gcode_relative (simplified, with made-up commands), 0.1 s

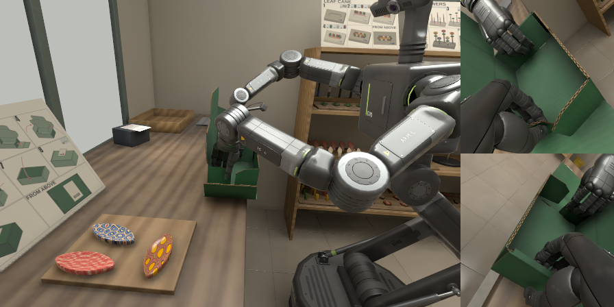R 535 -92 816, 0 -3 -100, 0 100 -3, 28, tips 15 29 123, 21 70 125, 4 72 125, -12 71 122, -27 69 109. L 562 135 826, 14 1 -99, -7 100 0, 0, tips 15 -41 123, 21 -52 125, 5 -53 124, -13 -54 121, -27 -54 109. Base. Camera 506 849 1167, 6 -93 -35, -100 -8 4

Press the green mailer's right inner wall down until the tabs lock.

T1 G91 G1 X-0.7 Y-0.2 Z0.1 A0.0 B0.0 C0.0 S20.1
T1 M100 (thumb) 0.1 1.6 -0.4
T1 M100 (ring) 0.0 -1.3 0.2
